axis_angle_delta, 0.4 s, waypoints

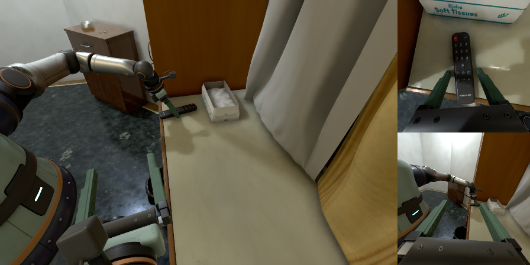R 360 -86 288, -12 99 -8, 99 13 4, 80. L 467 449 15, 41 9 -91, 23 -97 1, 64. Camera 444 -310 541, 13 74 -66, 98 -18 -2

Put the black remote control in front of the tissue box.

right position: 0.0 0.0 0.0
left position: -2.8 -0.7 6.3; gripper: 6.4
